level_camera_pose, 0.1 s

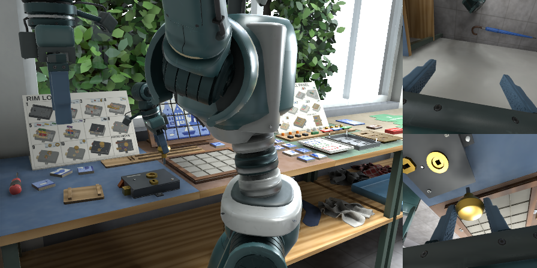R -128 334 1108, 29 95 13, -40 0 92, 46. L -217 93 507, 1 100 0, 43 0 -90, 110. Base. Camera 452, 0 25 97, 100 -2 0
R468584527529595513460500592046 L446523377501600500543500410110 B500500500

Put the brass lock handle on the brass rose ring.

R459584520527595516451500587036
